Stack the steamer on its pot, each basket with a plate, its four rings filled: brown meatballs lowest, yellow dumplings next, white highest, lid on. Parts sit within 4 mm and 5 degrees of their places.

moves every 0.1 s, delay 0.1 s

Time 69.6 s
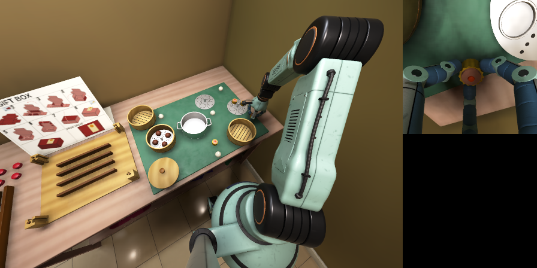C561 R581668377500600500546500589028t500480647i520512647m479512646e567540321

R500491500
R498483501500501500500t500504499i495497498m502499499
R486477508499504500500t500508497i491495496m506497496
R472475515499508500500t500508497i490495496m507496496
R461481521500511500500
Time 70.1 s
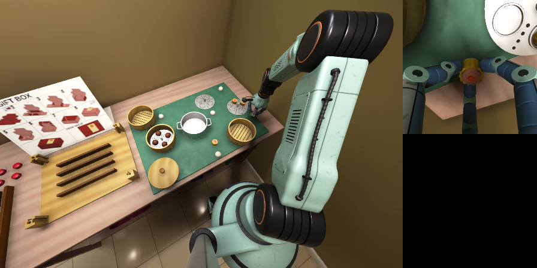C561 R578662378500600500549500587026t500481647i520511646m481511646e565537319

R455489524500513500500
R455496525500512500500m507496497
R458501523500511500500t500507497i491494496m508496496
R470507516500508500500t500508497i490493496m509495496
R484511509500504500500
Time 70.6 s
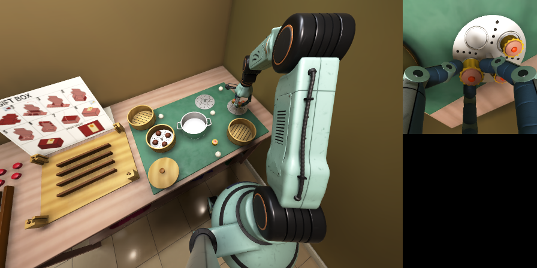C561 R556656390500600499567500575025t500481646i519511646m482510646e553540322

R494507504i488493495m509495496
R498503501
R500500500501500501500
hold
hold
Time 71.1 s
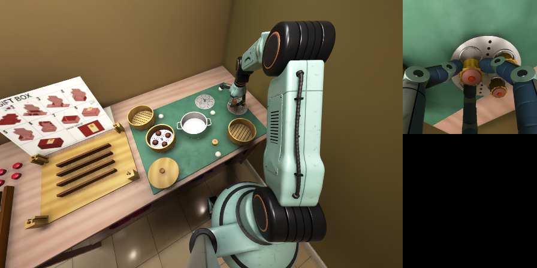C561 R551659393500600500569500572025t500481646i519511646m482510646e551543325

R500509500
R500518500
R500519500
R500514500
R500508499
